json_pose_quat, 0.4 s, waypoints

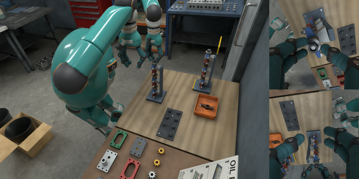R 328 -255 378, 0 0 -100, -91 41 0, 33, tips 0 -26 145, 12 25 147, -12 25 147. L 412 -70 280, -1 0 -100, 75 -66 -1, 22, tips 0 20 146, 12 -19 147, -12 -19 146. Base. Camera 431 -844 780, -14 72 -68, 99 9 -10
{"right": {"position": [0.328, -0.255, 0.378], "rotation": [0.001, -0.545, 0.838, 0.001], "gripper": 0.033, "thumb": [0.000, -0.026, 0.145], "index": [0.012, 0.025, 0.147], "middle": [-0.012, 0.025, 0.147]}, "left": {"position": [0.412, -0.070, 0.280], "rotation": [0.002, -0.912, -0.410, 0.003], "gripper": 0.022, "thumb": [0.000, 0.020, 0.146], "index": [0.012, -0.019, 0.147], "middle": [-0.012, -0.019, 0.146]}, "base": [0.000, 0.000, 0.000]}

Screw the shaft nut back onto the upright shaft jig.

{"right": {"rotation": [0.000, -0.546, 0.838, 0.001], "gripper": 0.034, "index": [0.012, 0.025, 0.146], "middle": [-0.012, 0.026, 0.147]}, "left": {"position": [0.412, -0.069, 0.280], "rotation": [0.004, -0.631, -0.776, 0.001], "thumb": [0.000, 0.020, 0.145]}}
